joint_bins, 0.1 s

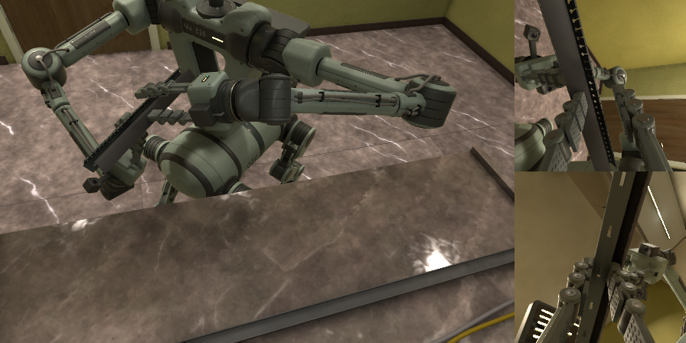R joints 81 10 -114 85 74 95 110, 482 132 97, -8 39 92, -18 90 -39, 19. L joints -29 99 51 118 157 -55 37, 446 160 142, 19 -91 -37, 7 -36 93, 36. Torso joints 178. Camera 791 601 578, -56 -35 -75, -57 82 5

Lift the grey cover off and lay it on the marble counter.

128 128 128 128 128 128 128 0 128 127 128 127 128 126 127 77 128
